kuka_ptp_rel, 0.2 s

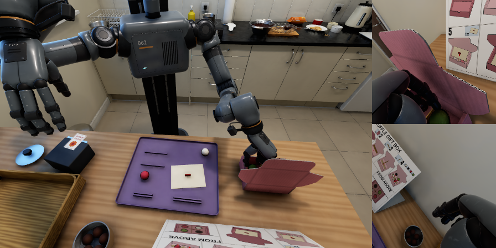R joints 53 78 -13 120 78 -98 46, 538 -280 1239, 0 0 -100, 100 0 0, 96, tips 17 -13 122, 29 106 123, 6 107 125, -18 107 121. L joints 32 21 -20 96 2 -92 68, 666 216 954, 13 -16 -98, -77 -63 0, 18, tips 17 -22 124, 25 -68 125, 6 -44 68, -13 -41 60. Torso joints 656. Camera 884 -88 1481, -66 18 -73, 27 96 -1

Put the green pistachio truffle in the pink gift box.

R: PTP_REL {A1 -0.08, A2 0.08, A3 0.13, A4 0.09, A5 0.07, A6 -0.01, A7 0.03}
L: PTP_REL {A1 2.24, A2 0.40, A3 0.56, A4 -4.00, A5 -0.21, A6 0.25, A7 0.42}
L: GRIP(3.0)
